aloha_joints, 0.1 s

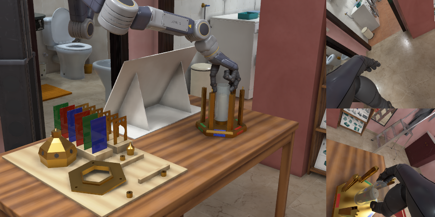R joints 34 59 -90 59 48 -39 22, 636 -166 157, 0 -1 -100, 96 26 0, 43, tips 16 17 124, 24 75 126, 7 74 126, -10 42 56, -22 42 51. L joints 79 20 -11 119 9 -101 -4, 244 549 332, 0 0 -100, -50 -86 0, 96, tips 15 12 123, 21 -106 124, 4 -106 125, -13 -107 122, -28 -104 102. Torso joints 771. Base. Camera 336 -1516 553, 6 94 -33, 100 -6 1
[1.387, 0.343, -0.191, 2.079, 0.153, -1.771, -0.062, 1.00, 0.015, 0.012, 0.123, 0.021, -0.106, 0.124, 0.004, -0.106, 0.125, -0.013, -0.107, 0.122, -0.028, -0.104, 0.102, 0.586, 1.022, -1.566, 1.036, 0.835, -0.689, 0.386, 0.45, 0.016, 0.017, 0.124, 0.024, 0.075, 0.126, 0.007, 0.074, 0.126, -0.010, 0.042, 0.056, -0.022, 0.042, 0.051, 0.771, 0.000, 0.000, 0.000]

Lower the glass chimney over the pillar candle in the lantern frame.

[1.387, 0.343, -0.191, 2.079, 0.153, -1.771, -0.063, 1.00, 0.015, 0.012, 0.123, 0.021, -0.106, 0.124, 0.004, -0.106, 0.125, -0.013, -0.107, 0.122, -0.028, -0.104, 0.102, 0.585, 1.015, -1.570, 1.039, 0.807, -0.685, 0.404, 0.29, 0.016, 0.035, 0.121, 0.023, 0.065, 0.124, 0.006, 0.065, 0.123, -0.010, 0.043, 0.055, -0.021, 0.042, 0.051, 0.771, 0.000, 0.000, 0.001]
